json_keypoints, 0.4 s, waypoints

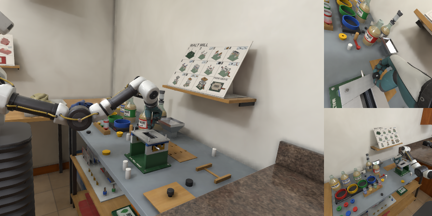R 682 -276 152, 0 0 -100, 74 67 0, 14, tips 12 31 123, 26 59 125, 5 62 126, -10 43 56, -22 42 51. Base. Camera 146 -1114 471, 57 79 -22, 82 -57 8
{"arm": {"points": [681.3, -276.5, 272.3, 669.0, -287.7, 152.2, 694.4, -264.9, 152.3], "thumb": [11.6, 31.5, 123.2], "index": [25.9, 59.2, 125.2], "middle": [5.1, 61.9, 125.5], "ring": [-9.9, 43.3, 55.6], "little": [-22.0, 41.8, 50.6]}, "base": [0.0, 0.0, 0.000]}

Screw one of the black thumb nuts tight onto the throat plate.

{"arm": {"points": [680.8, -275.2, 272.9, 675.0, -282.7, 152.9, 687.7, -267.3, 153.0], "thumb": [14.5, 68.4, 105.5], "index": [20.1, 38.8, 116.3], "middle": [4.7, 40.7, 114.7], "ring": [-10.0, 42.7, 55.6], "little": [-21.4, 41.4, 51.0]}, "base": [-0.2, 0.2, 0.000]}
